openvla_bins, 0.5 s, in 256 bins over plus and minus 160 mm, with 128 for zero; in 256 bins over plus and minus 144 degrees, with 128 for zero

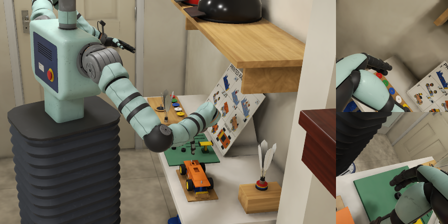R 72 139 1769, -2 91 41, -59 -35 73, 66, tips 13 0 105, 18 79 105, 3 78 105. L -190 -300 2161, 79 48 -37, -44 3 -90, 81, tips 13 10 103, 18 -89 104, 3 -89 105. Base. Camera 1747, 3 -91 -42

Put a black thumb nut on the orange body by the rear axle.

114 111 172 127 153 140 209 128 128 128 128 128 128 128 128 128 128 128 128 128 128 128 255 128 128 128 128 128 128 128 128 128 128 128 128
